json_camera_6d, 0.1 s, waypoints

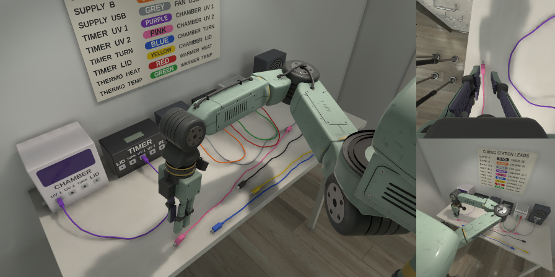R -74 192 667, -10 86 50, -76 -40 52, 22. Base. Camera 647, -3 -77 -63
{"arm": {"position": [-0.074, 0.192, 0.667], "rotation": [-0.645, 0.327, -0.690, -0.757, -0.395, 0.520], "gripper": 0.022}, "base": [0.000, 0.000, 0.000]}

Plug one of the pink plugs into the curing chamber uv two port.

{"arm": {"position": [-0.075, 0.201, 0.659], "rotation": [-0.619, 0.331, -0.712, -0.778, -0.379, 0.501], "gripper": 0.022}, "base": [0.000, 0.000, 0.000]}
